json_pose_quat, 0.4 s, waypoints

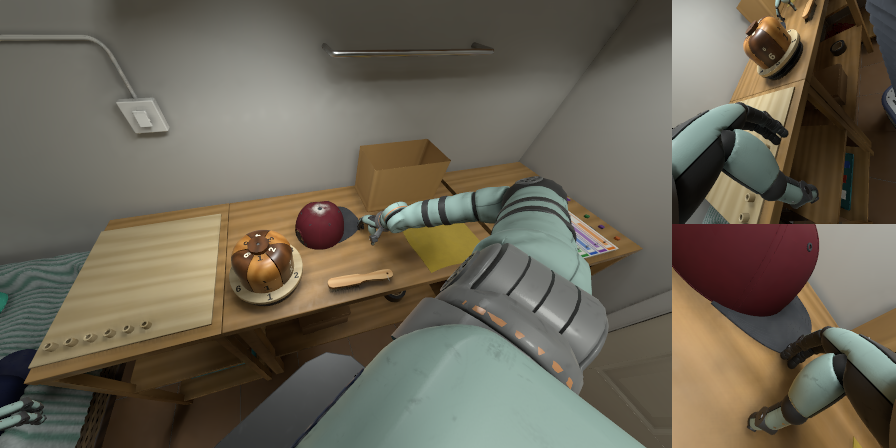R 380 -491 811, 0 0 -100, 98 -20 0, 66, tips 13 -1 104, 18 79 106, 4 76 105. L 377 325 945, 0 0 -100, -37 93 1, 61, tips 13 -2 104, 17 -76 105, 3 -76 106. Base. Head -41 46. Camera 83 -52 1438, 48 -46 -74, -66 -75 4
{"right": {"position": [0.380, -0.491, 0.811], "rotation": [0.002, 0.774, 0.633, 0.001], "gripper": 0.066, "thumb": [0.013, -0.001, 0.104], "index": [0.018, 0.079, 0.106], "middle": [0.004, 0.076, 0.105]}, "left": {"position": [0.377, 0.325, 0.945], "rotation": [0.002, 0.187, -0.982, -0.003], "gripper": 0.061, "thumb": [0.013, -0.002, 0.104], "index": [0.017, -0.076, 0.105], "middle": [0.003, -0.076, 0.106]}, "base": [0.000, 0.000, 0.000], "head": [-0.717, 0.796]}

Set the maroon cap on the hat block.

{"right": {"position": [0.471, -0.514, 0.808], "rotation": [-0.004, 0.788, 0.615, -0.002], "gripper": 0.070, "thumb": [0.013, -0.001, 0.105], "middle": [0.003, 0.085, 0.105]}, "left": {"position": [0.378, 0.325, 0.945], "thumb": [0.013, -0.003, 0.104], "middle": [0.004, -0.077, 0.106]}}
